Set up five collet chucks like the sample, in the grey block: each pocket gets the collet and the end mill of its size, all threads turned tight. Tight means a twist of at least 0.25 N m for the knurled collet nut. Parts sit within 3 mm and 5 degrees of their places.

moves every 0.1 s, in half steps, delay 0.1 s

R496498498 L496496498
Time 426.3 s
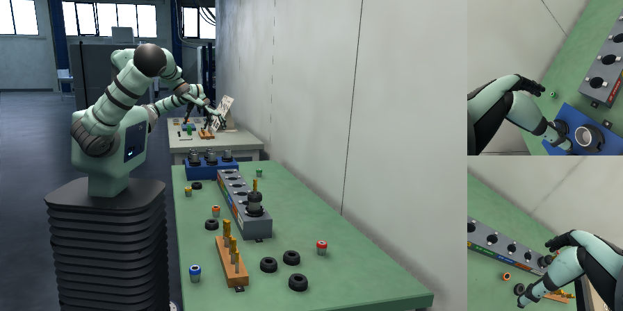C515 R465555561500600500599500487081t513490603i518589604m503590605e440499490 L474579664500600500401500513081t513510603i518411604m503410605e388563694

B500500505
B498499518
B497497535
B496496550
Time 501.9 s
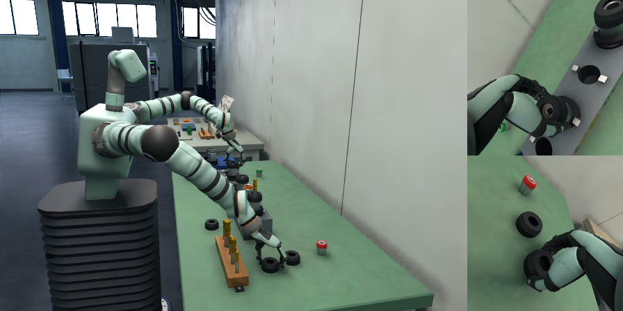C515 R526642463500600500594500467043t513515604i520570606m505571605e454548446 L498611611474597504405474516044t514489605i520433605m505433605e438547667

R498424504500498500500t503536486 L496498500498610499500t500473494i499514498m500515497
R496398507500496500500t503532489i498481497m500481495 L496498500497612501500t499480497i499510499m500511498
R495384515500492500500t502527492i499486498m501486497 L494498499499612502500t498485498i499507499m500508498
R495382524499486502500t501520495i500491499m501490498e465462490 L493498501500612500500t498489499i499506500m499507499
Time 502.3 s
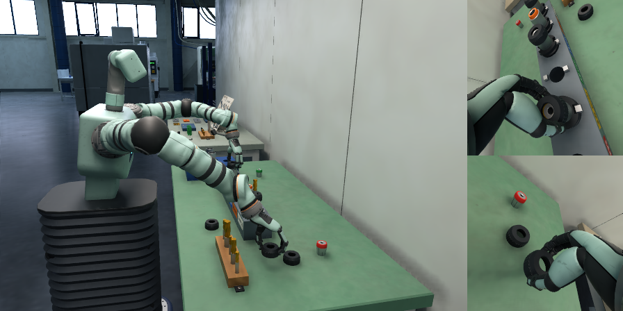C515 R526627464501600500595500468042t513514605i519568605m504569605e447542443 L498611610486597522449474582045t514490605i521433605m506433605e438556668

R494384535499480502500t500514497i500494499m501493499e470468492 L493498501500610500500t498491499i499505500m500506499
R491388547500472500500t500510498i500495499m500495499e476476495 L495498502499610502500t499486498i499508499m500508498
R486400565500460500500t500509499i499496500 L494498504499612502500t499476496i499513498m500513497
R484418583499448502500t500512499i499493500m500492499 L494498504502612501500t501465491i498518497m499518495
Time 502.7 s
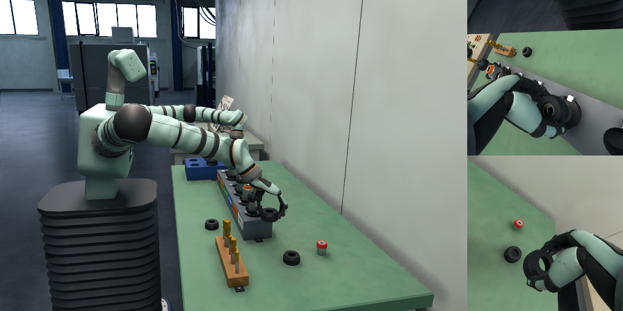C515 R525602471500600500599500483044t513513604i520569605m505570605e439535440 L498611610508597524528475593046t514491605i520432606m506433605e443561661

R483442599499438502500t501520496i499490499m500488498 L496498505503612499500t501464489i498519496m499519494
R481464611500430500500t502530492i499485498m500484496 L496498505502612501500t502464490
R480476617502428501500t502531491 L497498505502610501500t502467491i498518496m500518495
R479484621502426501500t502530491 L497498505503610499500t501470493i498516497m500516496
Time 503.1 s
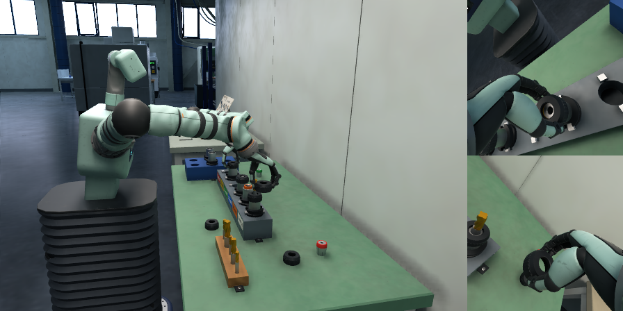C515 R521590492500600499596500528043t513513605i520568605m505569605e440532442 L497611611523597510588475539044t513490605i521433605m505433605e449562653

R477488620500426500500t502528492i498487498 L499498506501612498500t500475495i498514498m500514497e510488480
R478492618502426501500t502525493i498488498m499487497 L500498504501612498500t500480496i499511498m501511497e506476487
R480500617502426501500t502522495i498490499m499489498 L500498504503612499500t499484498i499510499m501510498e503476495
R481514616503428499500t501519496i499491499m500491498 L502498505503612499500t499486498i499509499m501509498e498484504
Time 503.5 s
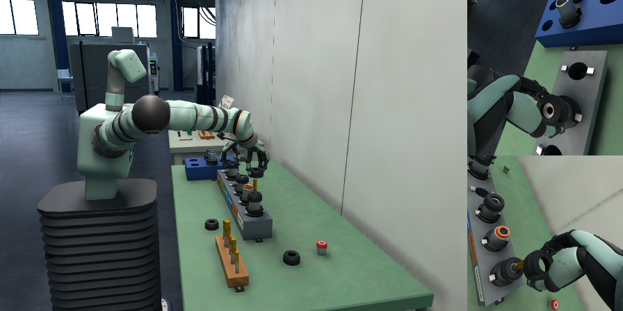C515 R517588517500600499566501575042t513513605i520568605m505569605e450531450 L497611611524596488588474460045t513490605i520432605m505433606e451560649

R482540600503438499500t501518497 L503498504502612501500t499485498
R483562581502450501500t501516497i499492499 L504498502500612500500t500479496i499512498m500512497
R489564550502468501500 L502498501500612500500t502473494i499515497m500515496
R494550522t501518497 L503498499501602498500t503470493i498516497m499517495
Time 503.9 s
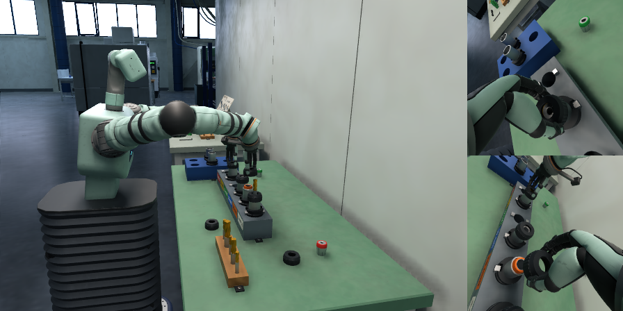C515 R514596539500600499525501597043t513513605i520568605m505569605e464537461 L498611611506597475527474407045t512490604i520433605m505433605e449562652

R495526506501496498500t501522495i499490499m500488498e511512510 L500498500501562498500t503469493
Rt502525494i499488498m500487497 Lm500516496
Rt502526493m500486497 L498498499498504499500t503471494i499514498m500514497
Rt502526494 Lt502473494i499513498m500513497
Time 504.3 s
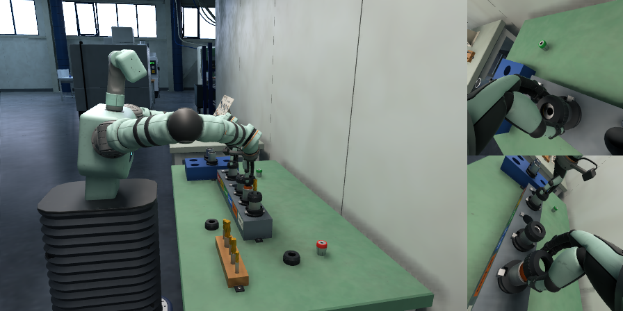C515 R513604542500600500519500598043t513513604i520568605m505569605e467540463 L498611612494597476479475405044t513491605i520434605m505434605e446572655

Rt502525494i499488499m500487497 Lt502475495m500512497
R498500499t502524495i499489499 Lt501482497i499509499m500509498
R496506498t501522495i499490499m500489498 L498498499500496500500t500494500i500503500m500503500
R496514498t501521496i499491499 L498498499500488500500t500501500i500499500m500499500
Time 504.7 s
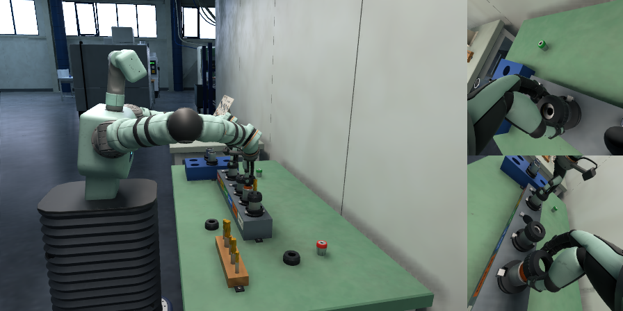C515 R513604542500600500519500598043t513513605i520568605m505569605e467541463 L498611612494597475479474406045t512491604i520433605m505434606e446572655

R496520498t501519496m500490498 L496498500500464500500t500501500i500499500m500499500
R496522498 L494498499500440500500t501501500i500498500m500499500
R497518501i499492499 L494496499500414500500t501502500i500498500m500498500
R497510501500502500500i499491499 L492496498500398500500t501504500i500494500m500495500
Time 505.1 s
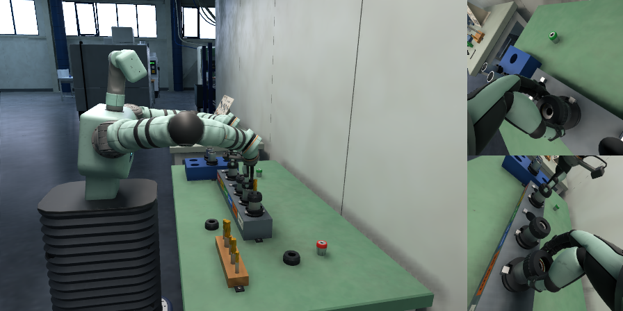C515 R513609541500600500519500598043t513513605i520568605m505569605e467543463 L498611611501597474505474403049t512493604i520431605m504431606e448566654

R497504501500514500500t501522496m500490498 L492496498500392500500t500505500i500492500m501492499
R499502502500528500500t501523495i499490499 L496496500500390500500t500503500i500495500
R500502500498548499500m499489498e496456513 L496496498500390500500i500499500m501498500e505484485
R500504500498564499500t501524495 L496496498500394500500e502484492
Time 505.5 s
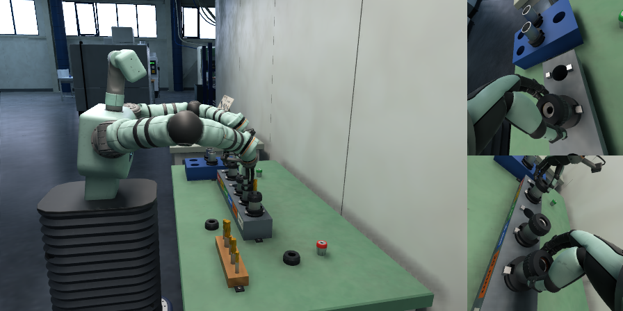C515 R513610541500600500529500596043t513512604i520568605m506568605e467542463 L497611611520597484574474438061t512497605i520424605m505424605e451554649

R497504501499568502500 L498498499500410500500m500501500
R497502501499568502500i498490499m500489498e504480520 L500498500500426500500
R498504499500570500500e509516504 L501498498500430500500
R499502497500584500500e517522515 L500496496498418499500
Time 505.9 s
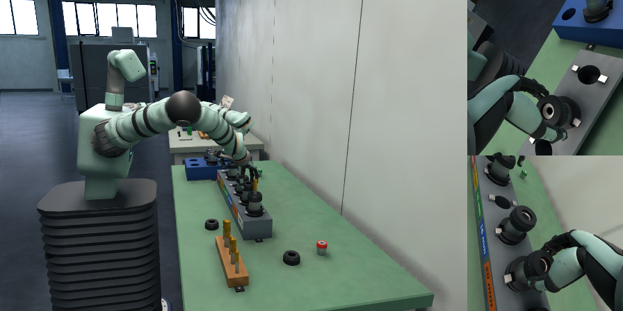C515 R512610541499600500571501570043t512513604i520567605m505568605e466531468 L497611611526597501597474501061t512498604i520424605m506424605e451552648

R499502497498600499500 L498496495498402499500
R500502500498608499500 L499498497500394500500
R500502500498608499500e530478597 L501498498500392500500t500499500e480488532
R499502497498610499500 L503498499498392499500
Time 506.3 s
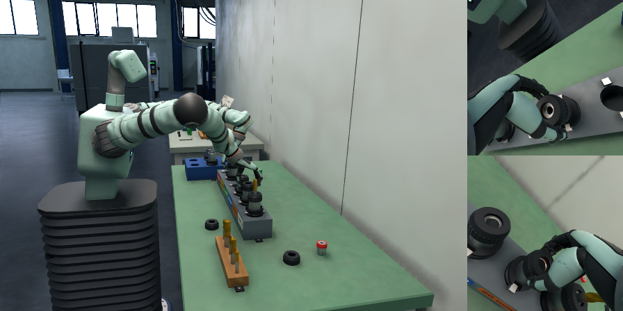C515 R513610542499600501600501506043t513513605i520568605m505568605e470531476 L498611611519597518572474565061t512498604i520424605m505424605e448550654

R499502497498610499500 L504496497498392499500e474476534
R499502497498610499500 L503498499498392499500
R495504496497610501500e497478623 L503496499498392499500
R494506495496610503500e474464652 L503496499501392498500e479450507
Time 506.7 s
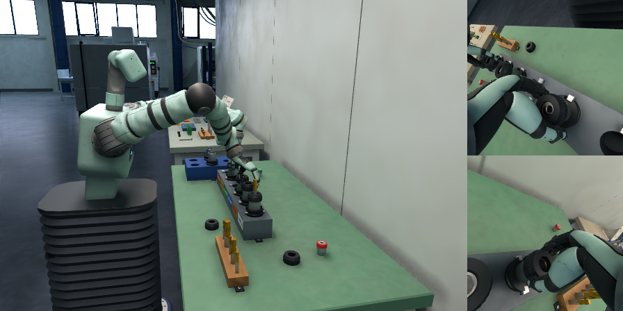C515 R513610542500600501572501430043t513513605i520568605m505568605e474526498 L498611611499597526500474597060t512497604i520425605m505424605e442544661

R496504494497608501500e460474663 L501496498501390498500
R499498497499572497500e470496610 L498496499499390497500
R499498497499528497500 L498496499500392500500
L499494497500392500500
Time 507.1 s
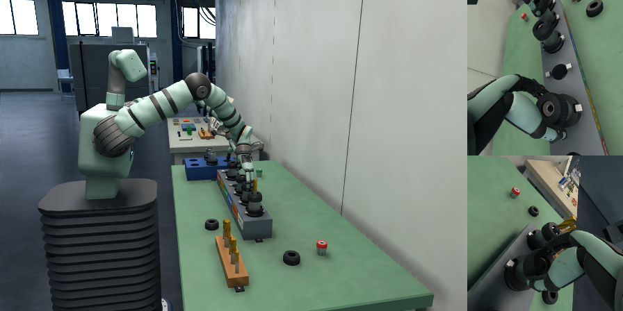C515 R513611542500600500509500400043t514513605i520568605m505569605e467519527 L498611612480597517427474563060t512497604i520425605m505424605e439530660

L500494500501392498500e505458453
L498496504503392499500e512488466
L497498505502390501500e516494463
L496498503502390501500e519496456
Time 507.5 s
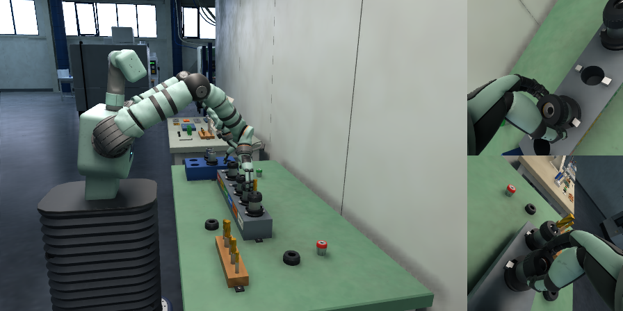C515 R513611542500600500506500400043t514513605i520568605m505568605e467520528 L498611611474597496404474488060t512497604i520425605m505424605e439520650

Rt501522495i499490499m500490498 L496498500503394499500e519496452
L496496498503430499500
L495496497502472501500
hold
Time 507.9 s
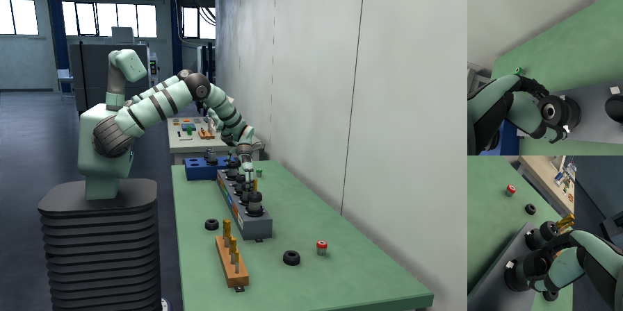C515 R513611542500600500506500400043t514512605i520568605m505568605e467520528 L498611612483597480436474428060t512497604i520425605m505424605e442518641

L498498499
Rt500519496i499492499m500492498
R497500496500496500500t500508499i500497499m500496499
R499498497500492500500t500499500i500501500m500501500
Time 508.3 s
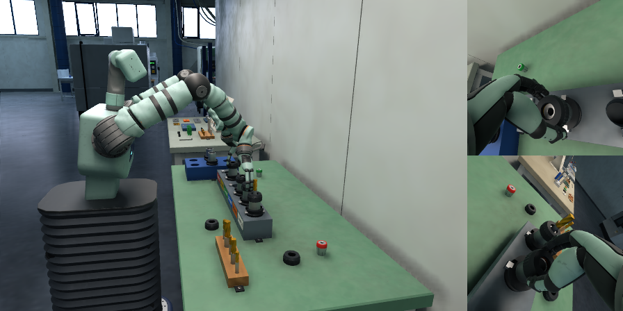C515 R513611542500600500506500400043t514512605i520568605m505568605e467520528 L498611612484597480438474426060t512497604i520425605m505424605e442518641

R500498496505472503500t500499500e515502456
R500498496513446504500t500499500i500502500m500502500e521496417
R503498495521422508500t499499500i500502500m500502500
R503498495523404511500t499496500i500504500m500505500
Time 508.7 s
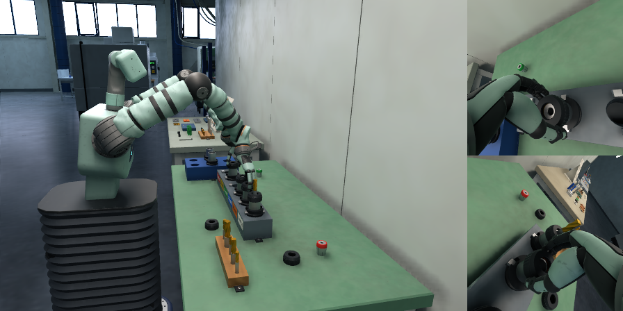C515 R513611541498600504528505404048t514509605i520569605m505570605e469519519 L498611612483597480438474426060t512497604i520425605m505424605e442518641

R502498496522394515500t499492500i500506500m500506500
R501496498518394518500t499492500m500504500
R502496501510394512500t499496500i500502500
R501498503505394504500t499500500
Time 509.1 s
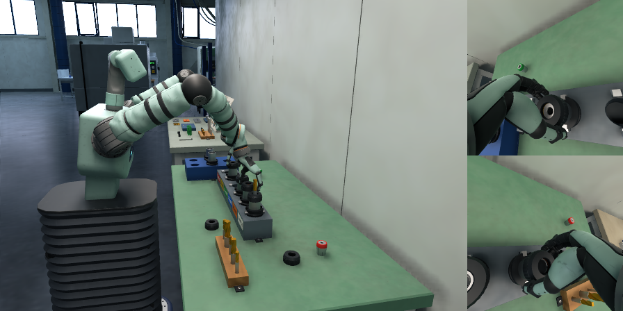C515 R513611541479597511585524452060t513503605i520575605m505575605e471521494 L498611611483597480438474426060t512497604i520425605m505424605e442518641

R498496504502392501500t500502500
R497496505502392501500
R496496505502394501500
R496496503503394499500
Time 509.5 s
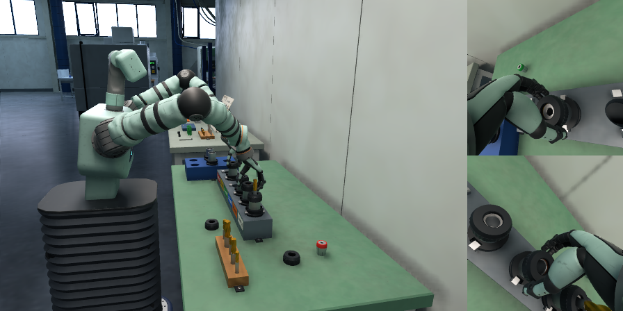C515 R513611542475596491592526529060t513503605i520575605m505576605e471529479 L498611611483597480438474426060t512497604i520425605m505424605e442518641

R496498503503394499500
R495498502500394500500
R495498502500394500500
R495498502502394501500e516546512
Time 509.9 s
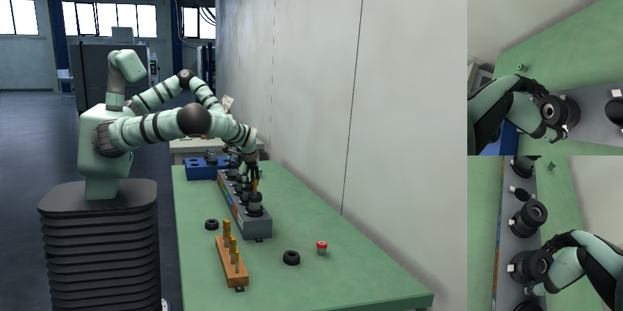C515 R513611541489596476542526587060t513503605i520575605m505576605e472540473 L498611611483597480438474426060t512497604i520425605m505424605e442518641

R493496501502394501500
R493496501500394500500
R494498499498394499500
R494498499500394500500e519520547
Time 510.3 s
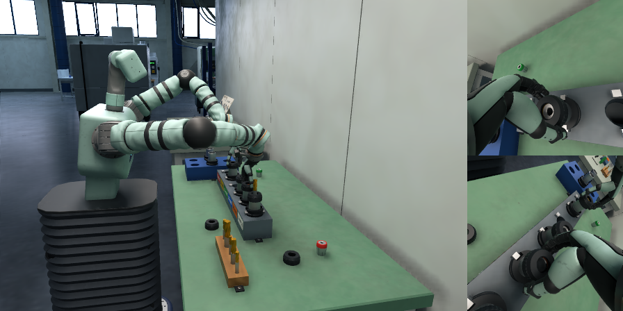C515 R513611541509597476465525590060t513503605i520575605m505576605e475549476 L498611611483597480438474426060t512497604i520425605m505424605e442518641

R495498497500394500500
R495496497498394499500
R495498496496394498500
R497498496496394498500
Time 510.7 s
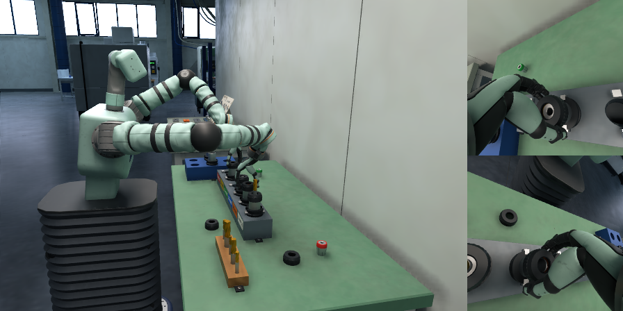C515 R513611541524597492410525536060t513503605i520575605m505576605e478552485 L498611611483597480438474426060t512497604i520425605m505424605e442518640

R497496496498394499500
R498496495498394499500e505502527
R500498496499396497500
R502496496499398497500e501506507
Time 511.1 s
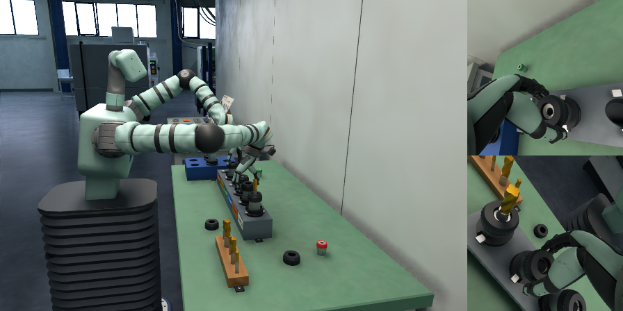C515 R513611541522597512412525460060t513503605i520575605m505576605e480554490 L498611611483597480438474426060t512497604i520425605m505424605e442518640

R499496497496432498500
R498496499498474499500
hold
hold
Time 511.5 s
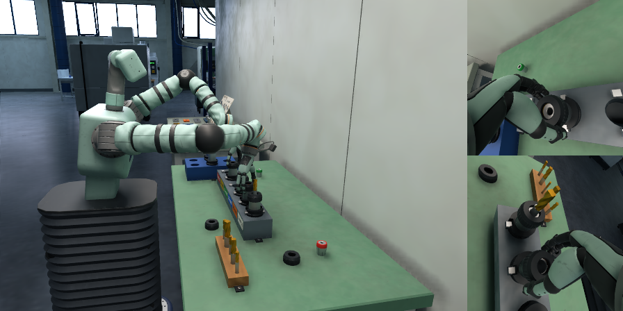C515 R513611541514597521443526422060t513503605i520575605m505576605e480555491 L498611611483597480438474426060t512497604i520425605m505424605e442518640

hold
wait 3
R496498498
hold
hold
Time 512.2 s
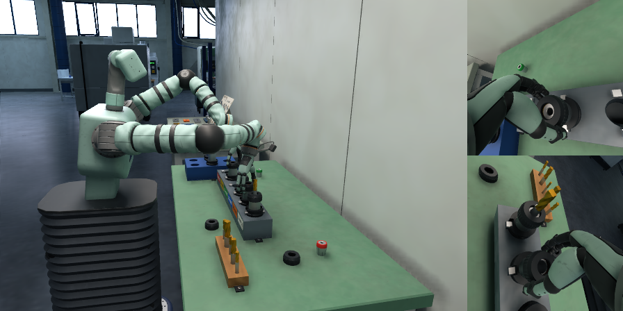C515 R513611541515597521443526422060t513503605i520575605m505576605e480555491 L498611611483597480438474426060t512497604i520425605m505424605e442518640

R497494501500502500500t500501500i500498500m500498500 L496498498501502498500t500498500i500501500m500502500
R499494502500504500500t500507500i500493500m500493500 L496498498500506500500t500493500i500507500m500507500
R499496502500504500500t500508500m500492500 L498498499500506500500m500508500
R497496501500510500500t500510500m500495500 L498498499500510500500t501489500m500505500
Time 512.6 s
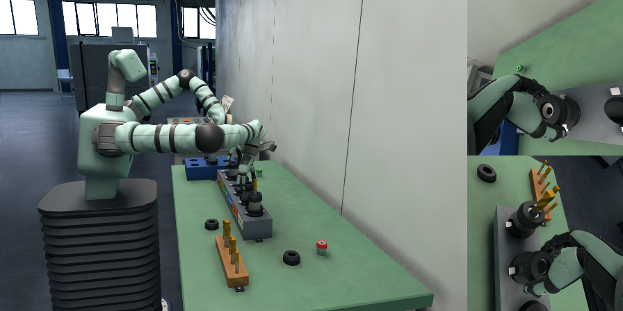C515 R513611541515597521442526423052t513506605i520571605m505571605e480555491 L498611611483597481436474428052t512493605i520428605m505428605e442518641

R496496500498534499500t501524496i499489499m500489498 L498498499500534500500t502475496i499511499m500511498
R495498502500560500500t503537489i498481497m499482495 L499498497500562500500t503462489i498518497m499518495
R494498504501584498500t504540487i498481496m499481494 L498498499500586500500t503461486i498519496m499520494
R496498505500600500500t504541485i498478495m499478493 L499498497500602500500t503459485i498522495m500522493
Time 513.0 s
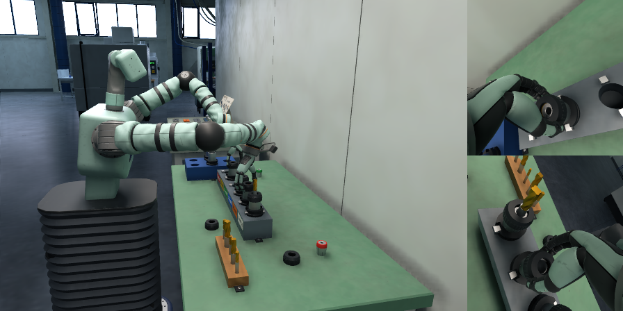C515 R513611541521597514419526447044t513511605i520567605m505568605e480553491 L498611611477597488415474454044t514488605i520432605m505431605e442520646

R496498505500608500500t504539486i498479496m500479494 L499498497500610500500t502461486i499521496m500521494
R497498505501608498500t503534490i498482497m500482496 L499498497497612501500t501465489i499518497m501518496
R499498506501608498500t502528493i498486498m500486497 L497498496497612501500t500471492i499514498m500514497
R500498504501608498500t500520496i499489499m500489498e490486466 L497498496499612502500t498479495i499509499m501510498
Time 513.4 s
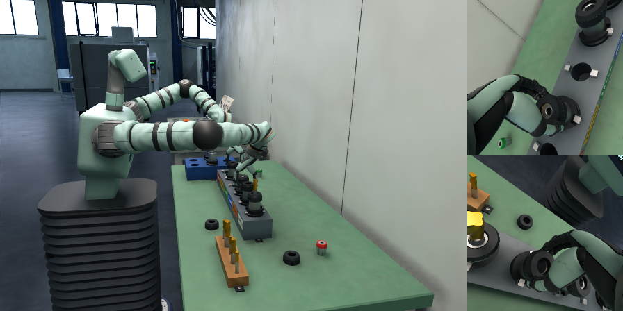C515 R513611541525597493406526523044t514511605i520567605m505568605e479552488 L498611611476597509409474532043t514489605i520433605m505432605e439530660

R502498505501606498500t500515497i499492499m500492498 L497498496499610502500t498484498i499507500m500508499
R503498504503606499500t499511498i499494499m500494499 L496498498499610502500t497488498i499505499m500506499
R504498502503608499500t499510499 L496498498499612502500t497490499i499504500m500505500
R506498501500608500500t500516498i499492499m499492499e484470470 L496498498499614502500t497488498m500506499e525544477
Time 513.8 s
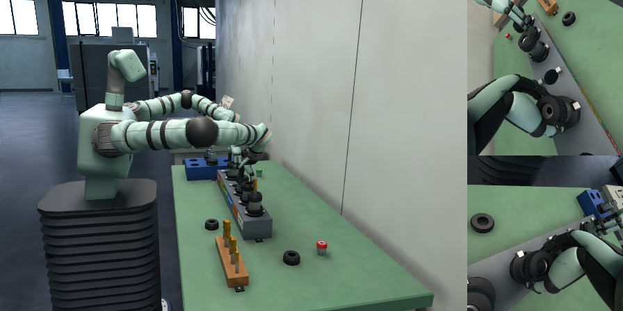C515 R513611542512597477454526585046t514510604i521568605m506568605e476548479 L498611611491597524464474589046t513490605i520432605m505432605e439544665

R506498501500608500500t501525496i498488499m499488498 L496498500499612502500t498480496i499508499m500509498
R505498498501608498500t502536490i498483497m499483495 L496498500500612500500t499470493i499514498m500515496
R505498498501608498500t501537489i498483497m499483495e487452498 L496498500502612501500t501462488i498519496m500519494
R504498495500608500500t501536489 L496498500502612501500
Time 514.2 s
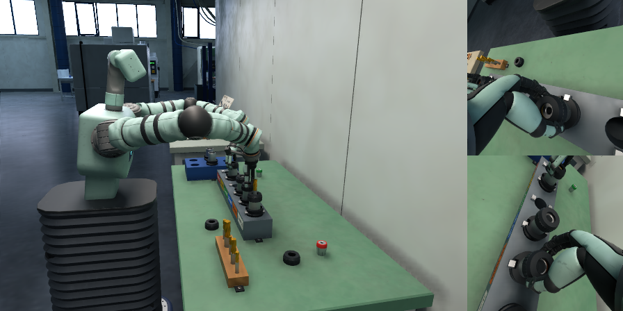C515 R513611542491597475532526591044t514510605i521567605m505567605e472540474 L497611611512597522544474586044t513489604i520433605m505432605e444552660

R504498495500608500500t501534490m500484496 L496498500502612501500t501464489i498518497m500518495
R503500495499608497500t500530492i498485497m500486496e497448543 L497498501502612501500t500467491i499516498m500517496
R501500494499608497500t500526494i498488498m500488497 L497496501503612499500t500471493i499513498m500514497
R501498494500610500500t500521496i499491499m500490498 L497496501501612498500t499477495i499510499m499511498e512502475
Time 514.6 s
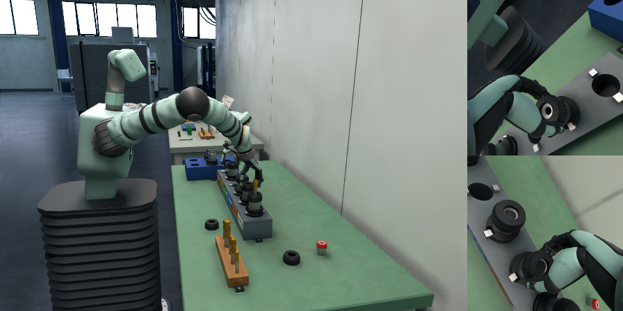C515 R513611542476597490589526538044t513510604i521566605m505567605e470528479 L497611611525597505594475523044t512489605i521433605m506432605e449555651

R499498493498610499500t500518498i499493500m500492499 L497498501503612499500t499482497i499507499m499508499
R497498492498608499500t501516498i499494499m500493499e507484559 L499498502503612499500t499486498i499505499m500507499
R496498494498608499500t501515499m500493499e511502550 L500498500501612498500t499487498m500506499
R495498493498608499500t501516498 L500498500501612498500t500484498m500508499e495520511
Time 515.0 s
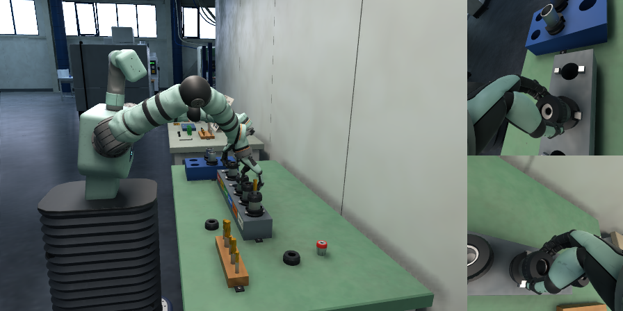C515 R514611541476596511587527459045t513509604i521566605m506567605e470521491 L498611612521597485579474444045t512490605i521433605m506432605e451557649

R494498495498608499500t501523496i498491499m499490498 L500498500501612498500t500477496i499510499m500511498
R493498496498610499500t502532492i498487498m499486496 L500496500500612500500t501467491i498515498m500516496
R492498498498608499500t502534491i498486498m499485496 L501498498500612500500t501465490i498516497m499518495
R492500498498600499500e493496572 L501498498501604498500m499517495
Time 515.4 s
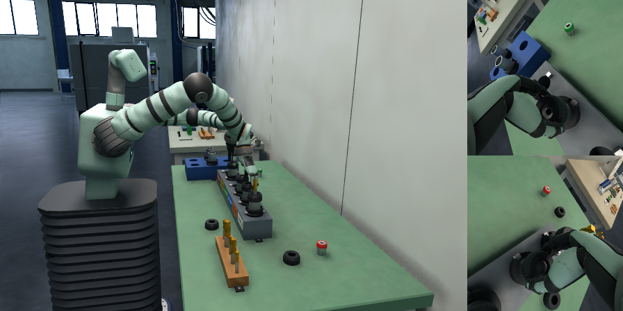C515 R513611541492597525528526408044t513510604i520566605m505567605e471519503 L498611611502597474510474404044t512490604i521433605m506432605e449563652

R494498499498562499500t502530493m500486496e491494560 L498498499501564498500t501467491i498515498m499516496
Rt502527494i499488498m500487497 Lt501470492i498513498m500515496
R498498499500502500500t502523495i499489498m500489497 L496498500500504500500t500474494i498511498m500512497
Rt502520497i499491499m499491498 Lt499478496i499509499m500510498
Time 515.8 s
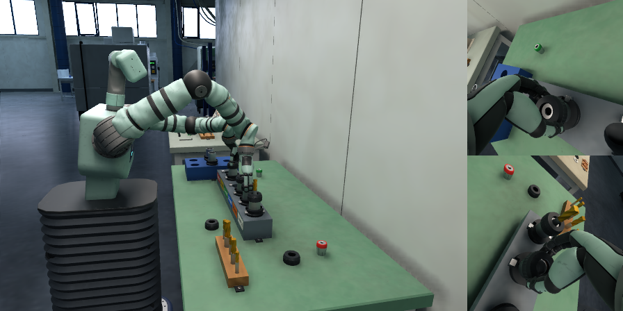C515 R513611541502597526492526404044t513510604i520566605m506567605e469517513 L498611611493597476472475407044t513489605i520433605m505432605e446574655

Rt502517498i499493499m499492498 Lt499480496i499508499m500509498
Rt502515498i499494499m500493498 L497496501t499482497i499507499
hold
R497498501
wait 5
Lt498482498m500508499
R498498499500496500500t501507500i499497500m500496500 L496498500500496500500t499491500i500503500m500504500
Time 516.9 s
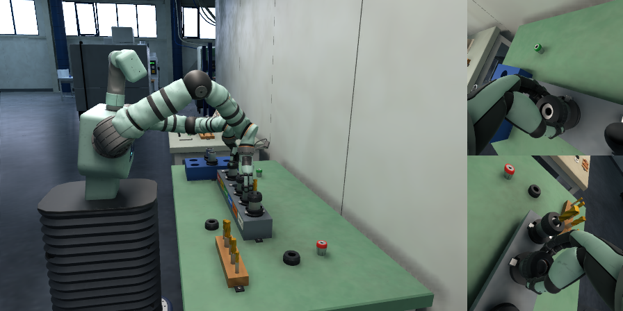C515 R513611541502597526492526404045t513510604i520567605m506568605e469517514 L498611611493597476472475407045t513490604i520433605m505432605e446575655

R498498499500490500500t500499500i500501500m500501500e507510490 L496498500500490500500t501500500i500499500m500499500
R498498499500466500500e509510478 L494496499500466500500t500501500
R500498500500440500500t500499500i500502500m500502500 L494498499498438499500t500501500i500498500m500499500
R502498501500418500500t499499500i500502500m500502500 L494496499498416499500t500502500i500498500m500498500
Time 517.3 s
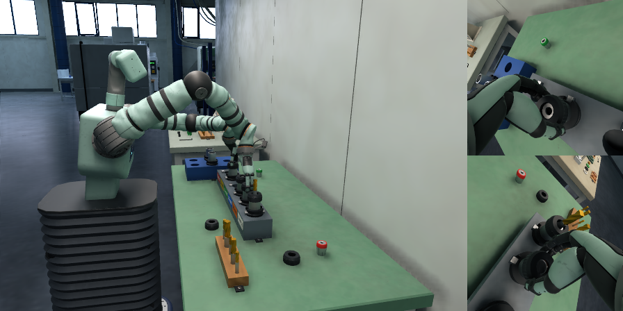C515 R513611541497597526510526404049t514508604i520569605m505569605e470518511 L498611611498597475490475404049t513492605i521431605m505430605e447571655

R502498501500402500500t499497500i500503500m500503500 L492496498500400500500t500503500i500497500m500497500
R500498500500394500500t499494500i500506500m500506500e510524425 L493494496500394500500t500506500i499494500m500494500
R499498502501394498500t500496500m500505500 L495494496500392500500t500504500
R501496503503394499500 L495496496500392500500m500497500
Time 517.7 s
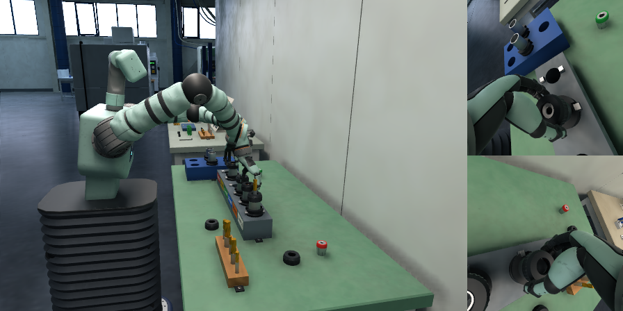C515 R513611541480597516573526437057t513504605i520573605m505574605e471519499 L498611611517597480560474424058t513497605i520426605m505426605e450558650

R500496504502394501500 L495496497500392500500i500499500
R498498504500394500500 L496496498499392502500
R497498505502394501500 L497496496500394500500
R496498505502394501500 L497496496500394500500t500499500
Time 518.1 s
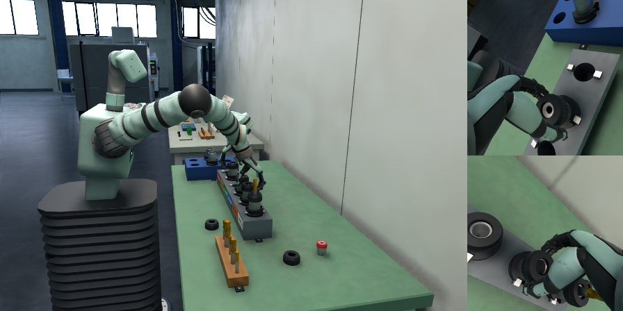C515 R514611541474597496596526511060t513503605i520575605m505576605e471526483 L498611611526597499596474494061t513498605i520425605m505424605e451553648

R496496503502394501500 L497498496498394499500
R495496502502394501500 L499498497498394499500
R494498504502394501500 L501498498498394499500
R494498504502394501500 L501498498500394500500e480486532
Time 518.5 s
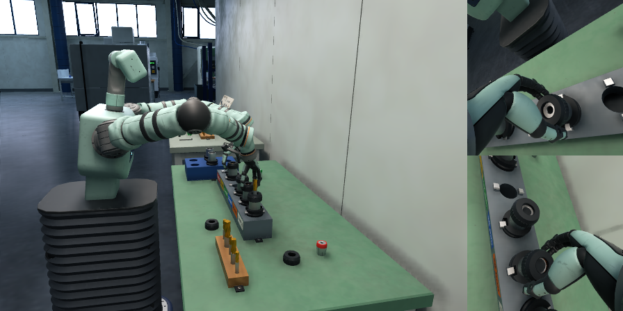C515 R513611541485596478558526577060t513503605i520575605m505576605e471536473 L498611610519596518570474567060t513497605i520425605m505424605e448551653

R492498503502394501500 L500498500500392500500
R493498501500394500500 L502496501498392499500
R494496499500394500500e520534532 L502496501498394499500e477466524
R494498499499394502500 L500496500499394497500
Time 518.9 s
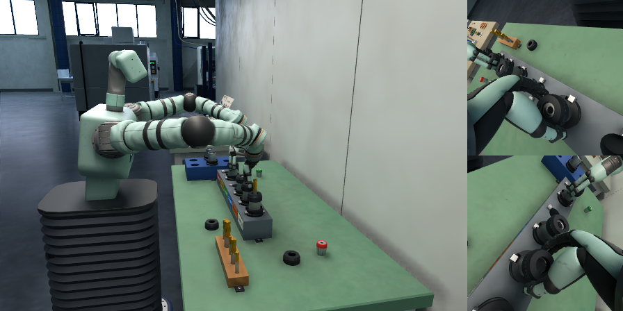C515 R513611541505597474483526595060t513503605i520575605m505576605e474546473 L498611610498596526497474596060t513497605i520425605m505424605e443547661

R492498498500394500500 L499498502499394497500
R493498496500394500500 L499498502498394499500e489442490
R495498496498394499500 L499496502500394500500
R495498496498392499500 L499496502500394500500
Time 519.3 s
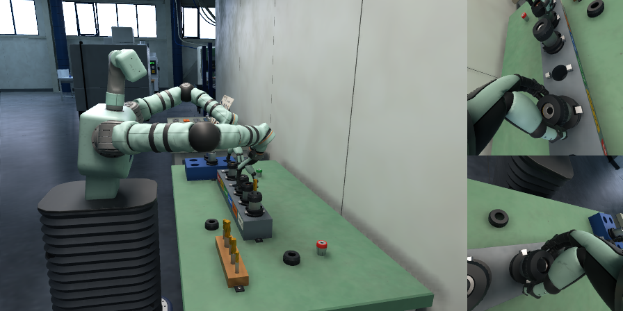C515 R513611541522597487419525553060t513503605i520575605m505576605e477552481 L498611611480597517427474563060t513497605i520425605m505424605e439535662

R495498496498394499500 L498498504501392498500
R500498496498394499500 L497496505503392499500e509454440
R500498496496394498500e507504530 L498496504500392500500e514480453
R500496496496394498500 L498498504500392500500e518496460
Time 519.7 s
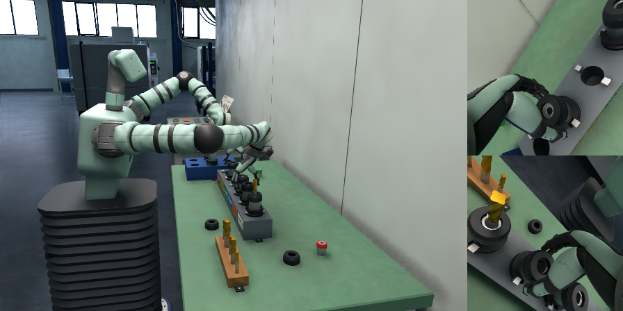C515 R513611541524597508406525476060t513503605i520575605m505576605e479554489 L498611611474596496404474488060t513497605i520425605m505424605e439521651

R499494497498402499500e502498514 L496496505503400499500e518496455
R499498497498440499500 L492498503504440500500
L496496500503480499500
L496498498
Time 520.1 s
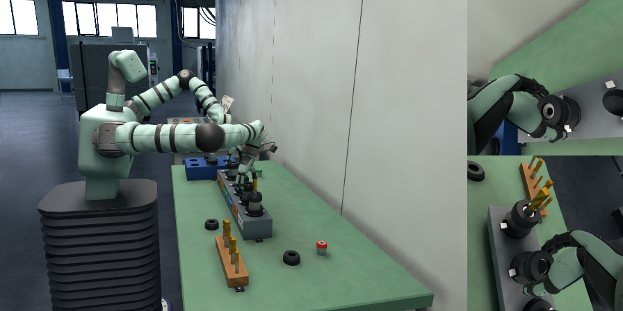C515 R513611541517597519434525429060t513503605i520575605m505576605e480554491 L498611611481597483426474437060t513497605i520425605m505424605e442519643

hold
Rt500503500i500497500m500497500 Lt500498500i500503500m500503500
R496498503t500509500i500491500m500492500 L498498499500502500500t500493500i500509500m500508500
R495498502500504500500t500504500i500498500m500498500 L498500499500504500500t500496500i500503500m500505500
